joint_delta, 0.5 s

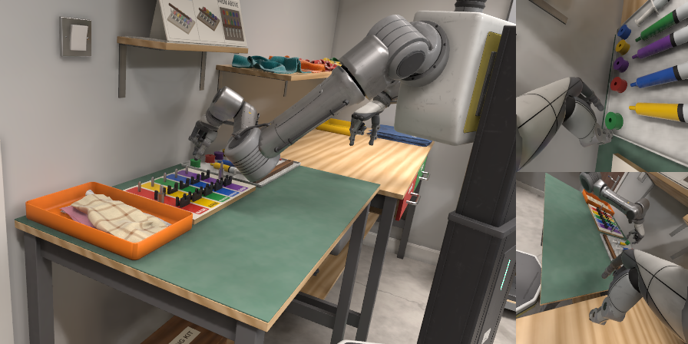R joints 98 80 -143 130 -33 0 99, 408 -223 130, 0 0 -100, 34 94 0, 47, tips 12 8 134, 16 94 136, 7 47 81, -11 43 71. L joints 32 32 -35 94 16 -68 10, 725 252 48, 18 33 -93, -89 46 -1, 26, tips 14 -21 134, 17 -80 135, 7 -47 80, -11 -44 72. Torso joints 758. Base. Camera -400 1083 434, 68 -68 -29, -68 -73 11

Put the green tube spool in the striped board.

R500500500500500500500500t500500500i500499500m500500500r500500500 L496478498476456491539499t500501500i499500500m500500500r500500500 B500500500
